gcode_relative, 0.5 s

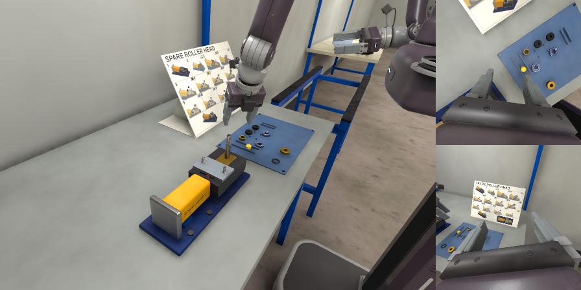R 325 -223 317, 94 26 -22, 31 -92 25, 94. L 469 197 131, 27 -24 -93, -69 -73 -1, 63. Base. Camera 174 766 448, 45 -71 -54, -82 -56 6

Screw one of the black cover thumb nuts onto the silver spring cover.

T2 G91 G1 X14.5 Y-81.4 Z-35.7 A8.6 B8.6 C-22.8 S62.5
